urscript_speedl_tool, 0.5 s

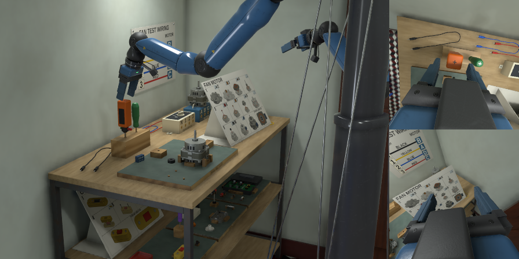R 423 309 2238, -43 42 80, 88 0 47, 94. L -272 463 2021, -28 95 14, 44 0 90, 66. Base. Camera 713, 0 29 96, 100 0 0

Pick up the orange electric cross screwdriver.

speedl(in_tool([0.000, 0.000, 0.000, 0.00, 0.00, 0.00]), a=5) # right
rq_move(0) # right
speedl(in_tool([-0.010, 0.003, 0.111, 0.01, 0.00, -0.02]), a=5) # left
rq_move(76) # left
set_base([0.000, 0.000, 0.000])
